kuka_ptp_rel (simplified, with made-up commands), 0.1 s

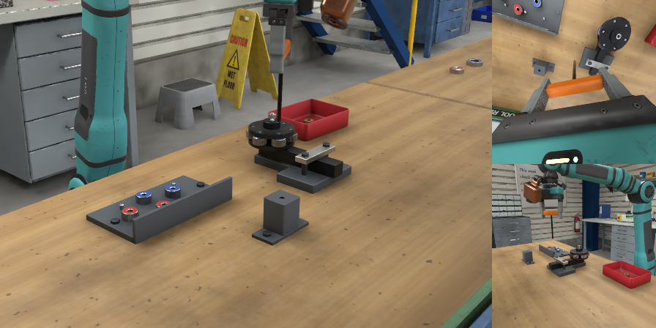R joints 6 5 78 -1 97 -39, 695 -75 231, -1 -1 -100, -54 84 -1, 83. Camera 1378 -882 483, -63 68 -38, 73 69 1

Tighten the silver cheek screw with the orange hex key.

PTP_REL {A1 -1.16, A2 -1.33, A3 1.26, A4 0.13, A5 0.10, A6 -2.43}
GRIP(73.4)
